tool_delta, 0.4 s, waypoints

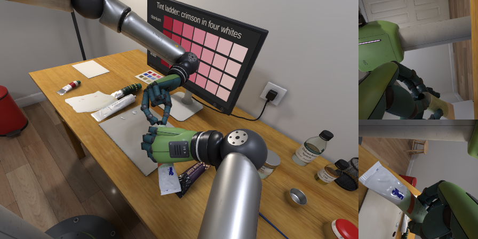R 3 353 277, -18 64 75, -96 4 -26, 26, tips 15 27 125, 21 67 125, 4 69 125, -12 68 122, -28 65 109. L -15 320 335, 14 46 -88, 95 18 25, 13, tips 17 -30 125, 25 -60 125, 6 -58 124, -10 -43 56, -22 -42 51. Camera 520, 9 68 73, 99 -13 0

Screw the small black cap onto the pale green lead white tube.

R500500499500500500485t500517495i499492498m500492498r501496500l500501500 L500500500500500500516t498507499i500491500m500490501r500502507l501502506
